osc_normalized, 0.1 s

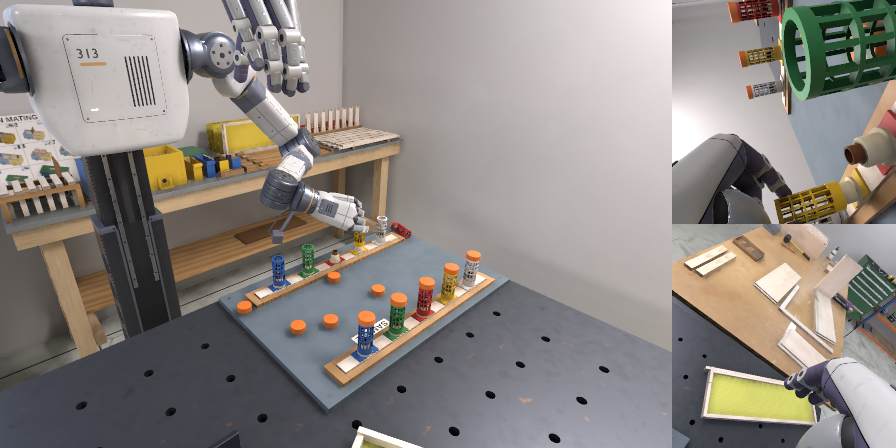R 634 30 1337, 0 0 -100, 100 0 0, 96, tips 15 -12 123, 21 106 124, 4 106 125, -13 107 122, -28 104 102. L 406 400 956, -14 84 -53, -98 -18 -2, 9, tips 15 -31 124, 16 -66 125, 6 -45 63, -10 -43 56, -22 -41 51. Base. Camera 1039 -214 1378, -69 59 -43, 65 76 1

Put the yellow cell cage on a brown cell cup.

[0.000, 0.000, 0.000, 0.000, 0.000, 0.000, -1.00, 0.000, 0.000, 0.000, 0.000, 0.000, 0.000, 0.000, 0.000, 0.000, 0.000, 0.000, 0.000, 0.000, 0.000, 0.000, 0.003, 0.002, -0.024, -0.008, -0.011, -0.013, 1.00, 0.000, 0.000, 0.000, 0.000, 0.000, 0.000, 0.000, 0.000, 0.000, 0.000, 0.000, 0.000, 0.000, 0.000, 0.000, 0.000, 0.000, 0.000]
